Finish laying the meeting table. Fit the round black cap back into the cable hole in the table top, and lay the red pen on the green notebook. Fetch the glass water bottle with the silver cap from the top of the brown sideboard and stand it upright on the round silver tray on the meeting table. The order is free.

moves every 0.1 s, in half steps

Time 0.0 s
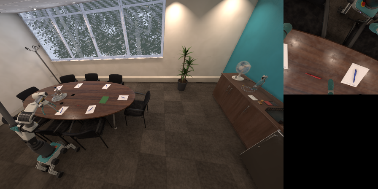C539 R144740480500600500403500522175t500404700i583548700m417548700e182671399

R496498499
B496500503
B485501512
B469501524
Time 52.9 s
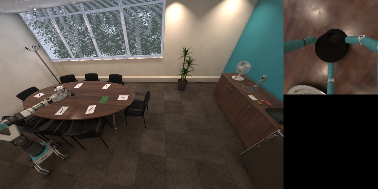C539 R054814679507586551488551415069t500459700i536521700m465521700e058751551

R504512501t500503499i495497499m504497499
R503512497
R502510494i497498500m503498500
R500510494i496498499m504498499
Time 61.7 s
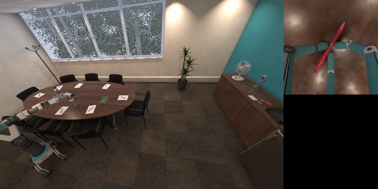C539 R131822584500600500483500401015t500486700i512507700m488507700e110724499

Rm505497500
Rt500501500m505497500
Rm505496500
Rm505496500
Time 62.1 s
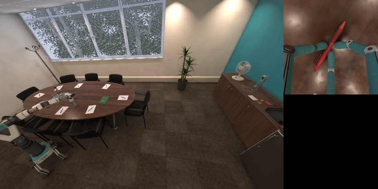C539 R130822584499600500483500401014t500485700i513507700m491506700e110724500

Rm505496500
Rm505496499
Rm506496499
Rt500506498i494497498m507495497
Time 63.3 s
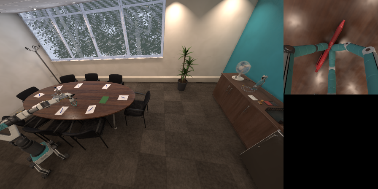C539 R131822585500600500483500401005t500487699i507505697m498505698e110724499

R499468497
R499452497
R499442496
R499436497
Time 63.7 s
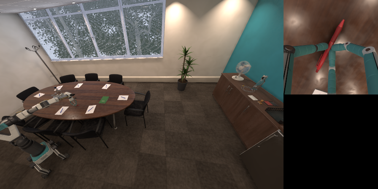C539 R131817585500600500483500401005t500487699i507505697m498505698e110721499

R499446497
R499464497
hold
hold
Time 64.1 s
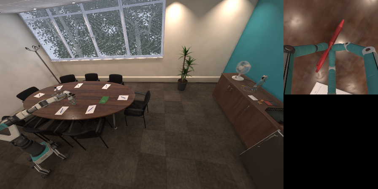C539 R131811585500600500483500401005t500487699i507505697m498505698e109718498

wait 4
R499498497
R498498499
hold
hold
R501498498
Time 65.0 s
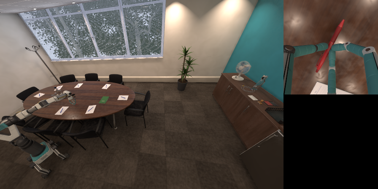C539 R131811585500600500483500401005t500487699i507505697m498505698e109718498

hold
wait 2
B498500501
B493500503
B486500507
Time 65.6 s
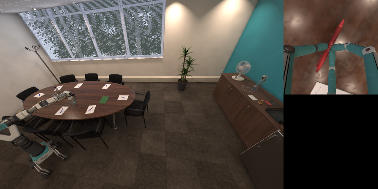C539 R131811585500600500483500401005t500487699i507505697m498505698e110718498

B477501512
B469501516
B462501520
B455501523
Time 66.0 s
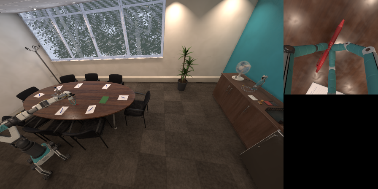C539 R133811583500600500487500401005t500487699i507505697m498505698e115718495

B449501527
Ri488493495m513488493 B443501530
B438500532
B433500534
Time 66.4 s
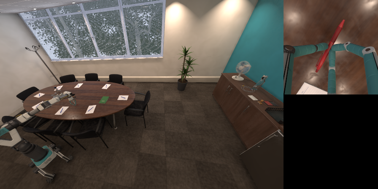C539 R136811579500600500496500400005t500487699i506505697m497505699e126718491

B430500537
B427500538
B425500539
B423500540
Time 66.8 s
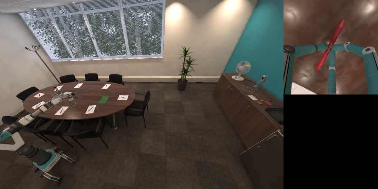C539 R142811575500600500506500400005t500487699i506505697m497505699e141719486

B423501540
B424501539
B426500538
B428500538
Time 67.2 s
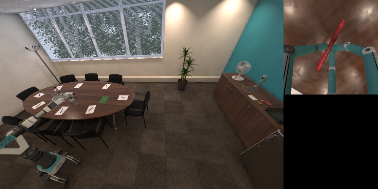C539 R148811571500600500517500402005t500487699i506505697m497505699e157719483

B431500536
B435500534
B440500531
B445501529
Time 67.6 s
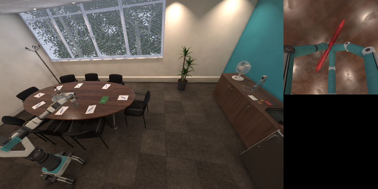C539 R154811569500600500527500404005t500487699i506505697m497505699e172719482

B451501526
B457501522
B465501518
B472501514
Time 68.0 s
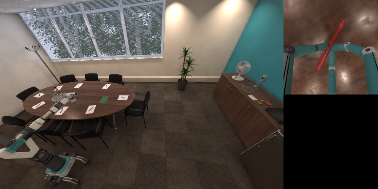C539 R158811567500600500533500406005t500487699i506505697m497505699e181719481

B480500511
B488500506
B495500502
B493499500
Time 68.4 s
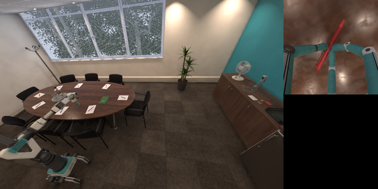C539 R160811567500600500535500406005t500487699i506505697m497505699e185719481

B485497500
B474495500
B465493500
B455491500
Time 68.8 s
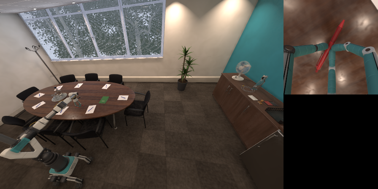C539 R169811568500600500535500406005t500487699i506505697m497505699e194719483

B447489500
B441488500
B436487500
B432487500
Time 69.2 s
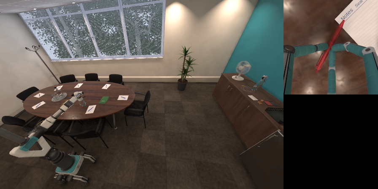C539 R189811571500600500535500406005t500487699i506505697m497505699e217719486

B429486500
B428486500
B428486500
B430486500
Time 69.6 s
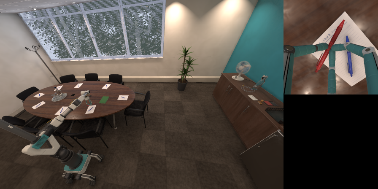C539 R222811575500600500535500406005t500487699i506505697m497505699e247719490

B434487500
B439488500
B445489500
B453490500
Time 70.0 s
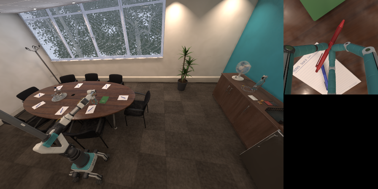C539 R247811579500600500535500406005t500487699i506505697m497505699e273718493

B462492499
B471494499
B480496500
B490499500
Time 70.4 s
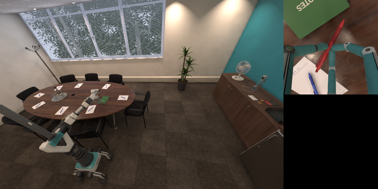C539 R260811580500600500535500406005t500487699i506505697m497505699e286718495

hold
hold
hold
hold
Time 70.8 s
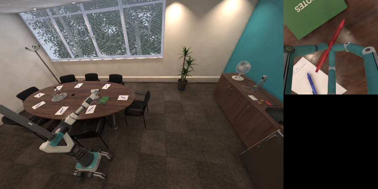C539 R261811580500600500535500406005t500487699i506505697m497505699e287718494

hold
hold
hold
R503498510504506501500
